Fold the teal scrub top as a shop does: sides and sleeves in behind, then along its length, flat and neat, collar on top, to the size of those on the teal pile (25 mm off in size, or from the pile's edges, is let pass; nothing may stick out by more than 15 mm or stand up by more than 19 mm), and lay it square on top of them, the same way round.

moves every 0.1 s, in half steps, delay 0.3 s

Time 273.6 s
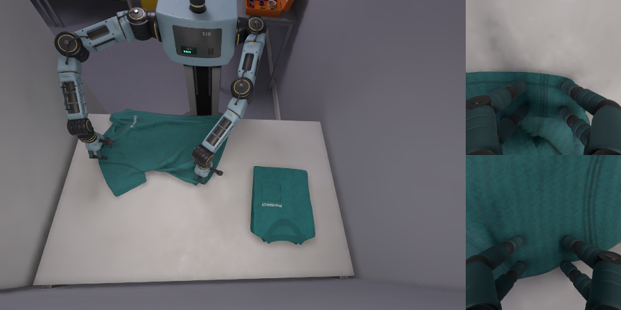C564 R363760369500600499494499400045t518469631i519530631m481530631r481470631e356666435 L487759345500600500459500409039t519527631i519473631m481472631r481527631e524679408

R502504504
hold
Rr500499501
hold
hold
L502500504
L502502504
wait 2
R501504502500500500500
hold
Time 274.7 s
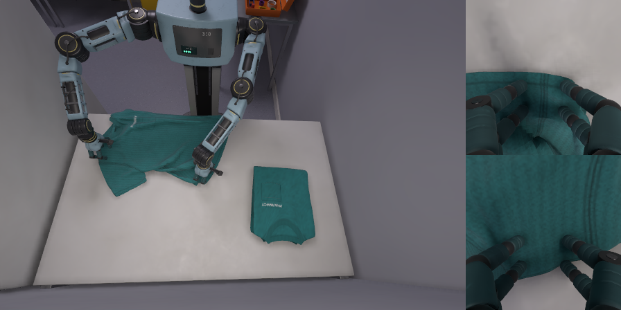C564 R363760369500600500494500400045t518470631i519531631m481530631r481470631e356666435 L487760345500600500459500409039t519527631i519473631m481472631r481527631e524679408

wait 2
Rt500502500i500498500m500498500r500501500 Lt500499501i500502500m500503500r500498500
Rt500505500i500495500m500495500r500505500 Lt500496501i500505500m500505500r500495500
Lm500505500
Rt500505500i500495500m500495500 Lt500495500i500505500m500505500r500495500
Rt500505500i500495500m500495500r500505500 L503500501t500494500i500505500m500505500r500495500
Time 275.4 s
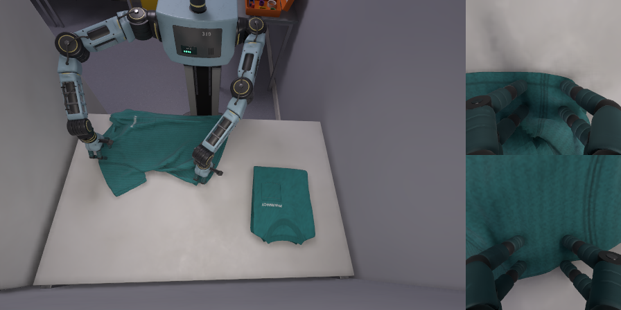C564 R363760369500600500494500400043t518471631i519530631m481529631r481470631e356666435 L487760345500600500459500409036t519526631i519474631m481474631r481526631e524679408

Rt500505500i500495500m500495500r500505500 Lt500494500i500505500m500505500r500495500
Rt500505500i500495500m500495500r500505500 Lt500494500i500505500m500505500r500495500
Rt500505500i500495500m500495500r500505500 Lt500494500i500505500m500505500r500495500
Rt500505500i500495500m500495500r500505500 Lt500494500i500504500m500505500r500495500
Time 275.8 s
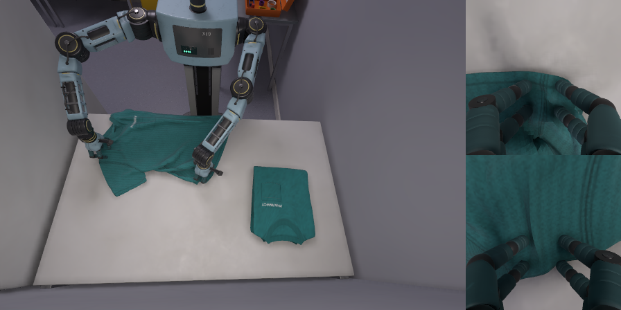C564 R363760369500600500494500400032t518476631i519525631m481523631r481474631e356666435 L488760345500600500459500409024t519520631i519480631m481480631r481521631e523679408

Rt500505500i500495500m500495500r500505500 Lt500494500i500504500m500505500r500495500
Rt500505500i500495500m500495500r500505500 Lt500494500i500505500m500505500r500495500
Rt500505500i500495500m500495500r500504500 Lt500494500m500505500r500495500
Rt500505500i500495500m500495500r500504500 Lt500494500i500505500m500505500r500495500
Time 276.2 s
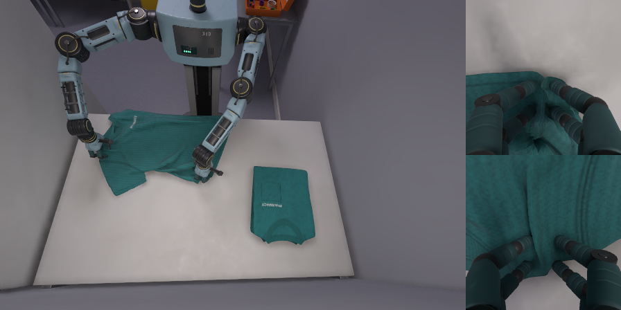C564 R363760369500600500494500400022t518482631i519520631m481518631r481479631e356666435 L488760345500600500459500409012t519513631i519485631m481484631r481516631e523679408

Rt500505500i500496500m500495500r500499500 Lt500494500i500505500m500506500r500495500
Rt500505500i500496500m500495500 Lt500494500m500506500r500495500
Rt500505500i500496500m500495500 Lt500494499i500505500m500506500r500495500
Rt500505500i500496500m500495500 Li500507500m500507500r500494500
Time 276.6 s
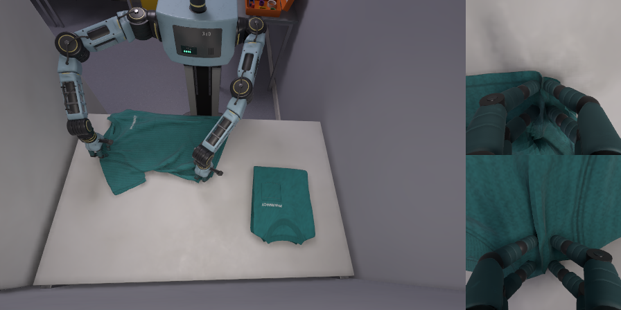C564 R363760369500600500494500400012t518487631i519515631m481513631r481483631e356666435 L487760345500600500459500409001t519506632i519489631m481489631r481511631e523679408

Rt500505500i500495500m500495500 Lt500497498i500503499m500505499r500493499
Rt500505500i500495500m500495500 Lm500503499r500492499
Rt500501500i500494500m500495500 Lt500488495i500516493m500516493r500485493
Ri500499500m500494500 Lt500478488i500531482m500531481r500471482
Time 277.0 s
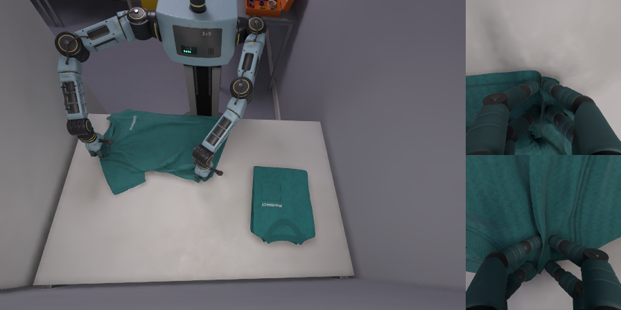C564 R363760369501600499494500400005t518491631i519513631m481508631r481481631e356666435 L487759345500600500459500409000t519506633i519489633m481491633r481509633e523679408

Rt500503499i500496498m500496499r500501500 Lt500470479i500542468m500543466r500460467
Rt500515493i500479489m500482489r500519493 Lt500469478i500544466m500544465r500459466
Rt500524486i500466478m500469477r500533483 Lm500543465
Rt500529481i500459469m500464468r500539475
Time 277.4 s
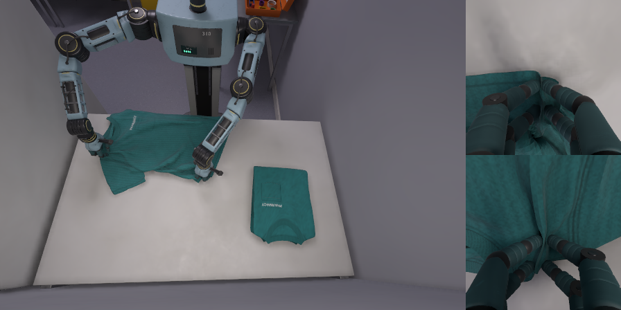C564 R363760369501600499494499400005t518491632i519512632m481504632r481480631e356666435 L487759345500600500459500409000t519504632i519489632m481491633r481507632e523679408

Rm500465469
Ri500460470
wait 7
R503490503 L506486504500498500500
R503476501 L510468507500494500500
R503462501501498502500 L515448509500490500500
R503450501500496500500 L517434510500488500500
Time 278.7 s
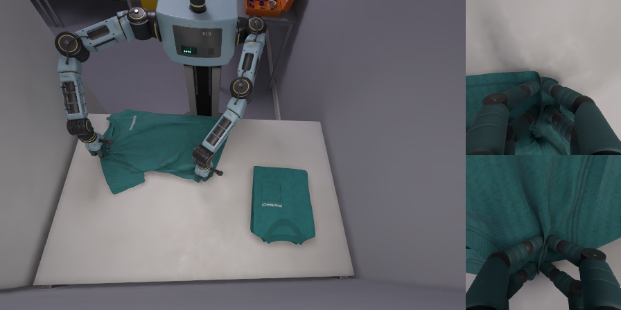C564 R363760369501600499494499400001t518493631i519511631m481502630r481485630e356666435 L487759345500600500459500409000t519504632i519489632m481491633r481507632e524679408

R503442501 L521426513500488500500
R502438499500496500500 L522422514500486500500
R501434497498496501500 L524418515500486500500
R502432495498496501500 L528414518498486501500
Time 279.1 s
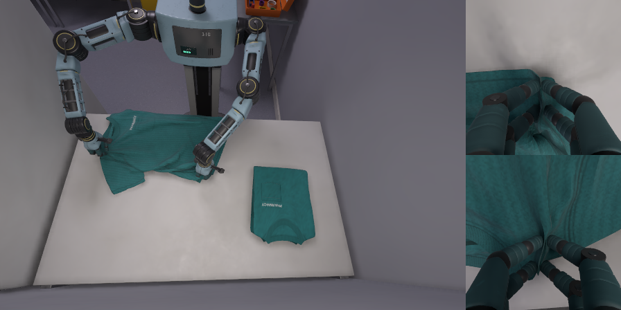C564 R363754368500600500495500400001t518493631i519511631m481502630r481485630e355664437 L489752346500600500464500407000t519504632i519489632m481491633r481507632e533673406

R501426493496496500500 L534410522496484502500
R502424490496496500500e494478507 L538406527496484502500
R503420488494496501500 L542402530496484502500
R503418483494496501500 L543400531496484502500
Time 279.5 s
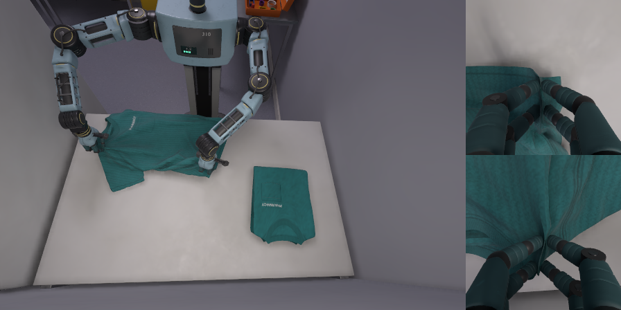C564 R363744368500600499498499400001t518493631i519511631m481502630r481485630e353661440 L493738348500600499471499404000t519504632i519489632m481491633r481507632e544665405

R503418481494494501500 L545400532496482502500
R503416481494494501500 L545398532496482502500
R503416481494494501500 L547396532496482502500
R503412481494496501500 L544394531496482500500
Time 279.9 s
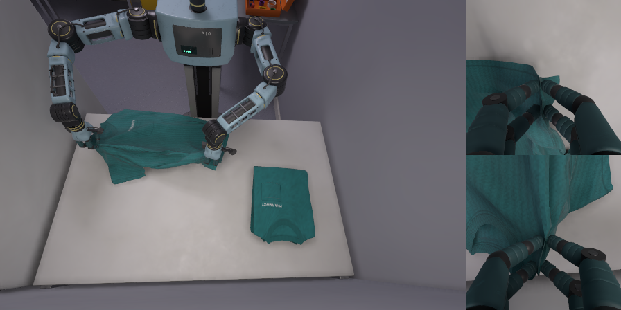C564 R363731365500600496500496400001t518493631i519511631m481502630r481485630e352658442 L499723352499600496480496402000t519504632i519489632m481491633r481507632e556656408

R502412484491496500500r500536476 L540392526496482500500
R501412487487498499500 L534390522496482500500
R501412488484500498500 L529390516492486501500e522450525
R502414490482500499500e497482517 L524388514487490501500
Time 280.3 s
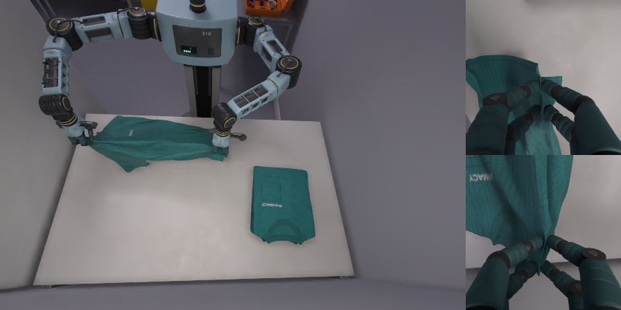C564 R363717361500600492503492400001t518494631i519511631m481502630r481485630e352656442 L506706357499600492490492401000t519504632i519489632m481491633r481507632e565648413

R503414492480500500500e496484515 L523390512483492501500
R503414492480500500500 L520390511480494500500
R501418493480500500500t500527482 L519394509480496500500
R501420493482500499500 L517396508480498500500
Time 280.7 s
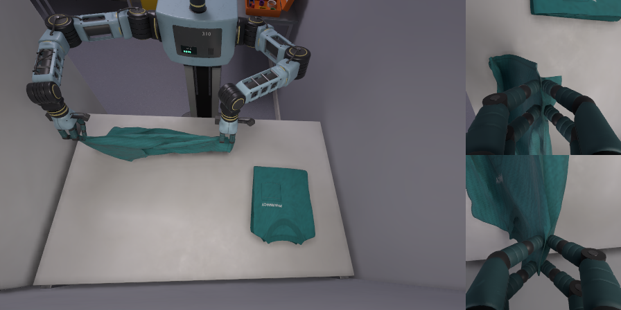C564 R363704359501599483504483401001t518494631i519511631m481502630r481485630e351653445 L510688359500599487498487401000t519504632i519489632m481491633r481507632e569640417

R501424493483500501500 L514400507480498500500
R502424495483500501500 L512402508480496500500
R502430495485500500500 L512406508480496500500
R503432497485500500500 L510410507482496499500
